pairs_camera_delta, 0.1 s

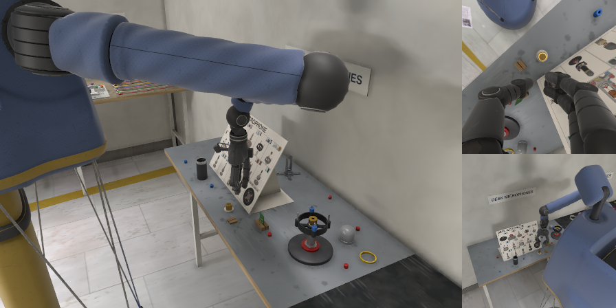R 28 112 1283, 2 88 47, 29 -46 84, 19, tips 0 -22 176, 15 20 178, -15 20 178. Base. Camera 797, -3 -89 -45

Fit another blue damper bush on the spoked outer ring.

position x=-28 y=-11 z=+45 rotation rx=-0.1 ry=-3.2 rz=-1.5 grip=-1 thumb thumb_x=+0 thumb_y=+0 thumb_z=+0 index index_x=+0 index_y=+0 index_z=+0 middle middle_x=+0 middle_y=+0 middle_z=+0 | base forward=+0 left=+0 turn_left=+0.0
